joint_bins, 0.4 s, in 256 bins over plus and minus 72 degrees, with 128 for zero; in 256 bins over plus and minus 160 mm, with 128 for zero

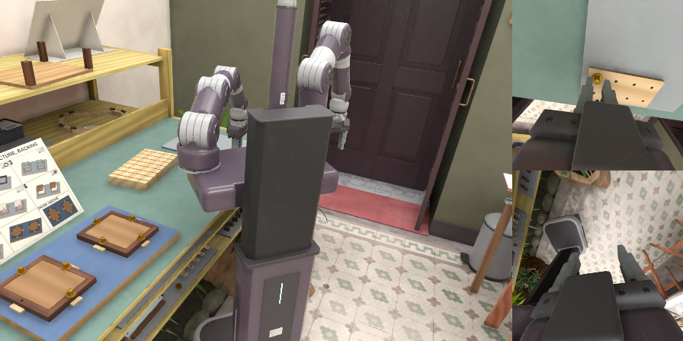R joints 53 -10 50 110 0 29 -52, 224 -403 172, 0 -1 -100, -1 -100 1, 71. L joints -33 61 16 54 0 50 77, 504 -97 62, -1 1 -100, 71 -71 -1, 19. Torso joints 794. Base. Camera -972 449 786, 81 -36 -46, -37 -93 6

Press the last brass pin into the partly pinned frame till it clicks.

128 128 128 128 128 128 128 193 128 133 129 126 128 125 128 53 128 128 128 128
